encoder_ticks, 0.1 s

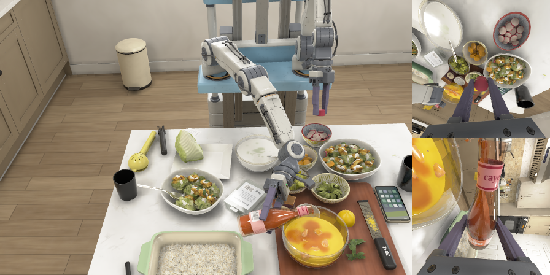R joints -23 77 43 80 -45 38, 1049 -42 153, 89 -37 -25, 16 -26 95, 62. L joints -3 -4 138 0 21 37, 627 169 226, 42 -2 -91, -51 83 -25, 30. Torso joints 632. Camera 1782 -124 1035, -78 -7 -62, -4 100 -6
1787,2929,2532,2956,1540,2485,62,2017,1997,3620,2043,2291,2471,30,632

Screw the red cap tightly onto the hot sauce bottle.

1790,2910,2555,2967,1561,2520,51,2017,1997,3620,2043,2291,2471,25,632
